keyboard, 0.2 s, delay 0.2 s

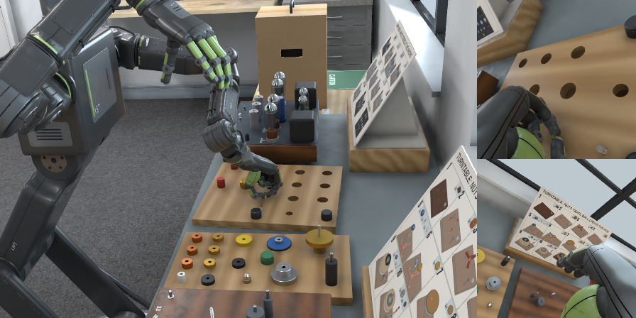R -94 283 938, 0 100 0, 92 0 -40, 96, tips 15 -12 123, 21 106 124, 4 106 125, -13 107 122, -28 104 102. L 19 714 1276, 0 100 -1, -89 0 -46, 0, tips 18 -36 106, 20 -53 108, 6 -45 64, -10 -42 57, -22 -41 52. Base. Camera 735, -3 42 91, 100 7 0

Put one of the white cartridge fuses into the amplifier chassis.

L> r34 w4
